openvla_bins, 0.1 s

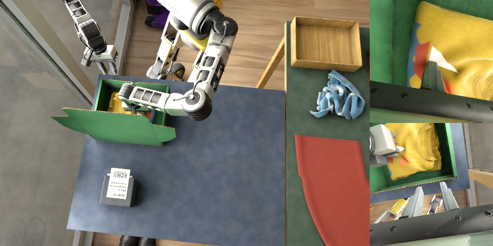R -309 -214 1181, 12 54 84, -98 -5 17, 35. L -181 -45 1263, 14 31 94, -98 -5 17, 0. Base. Camera 1220, 0 -29 -96

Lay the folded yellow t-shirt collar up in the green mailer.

128 128 128 128 128 128 80 128 128 129 128 128 128 0 128 128 128
